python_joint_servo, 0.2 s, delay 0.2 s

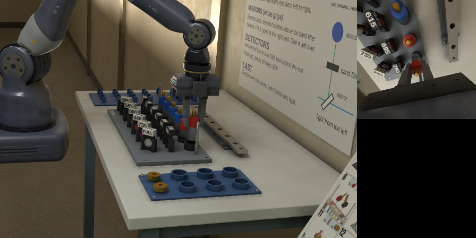R joints 30 36 83 0 60 60, 468 -233 86, 0 -1 -100, 100 0 0, 27. Torso joints 484. Base. Camera 37 -1519 505, 28 91 -29, 96 -27 6
arm.servo_j([0.516, 0.631, 1.454, -0.008, 1.054, 1.054])
arm.gripper.move(0.027)
torso.move(0.484)
base.move(0.000, 0.000, 0.000)

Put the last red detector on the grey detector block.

arm.servo_j([0.515, 0.643, 1.464, -0.008, 1.033, 1.055])
arm.gripper.move(0.000)
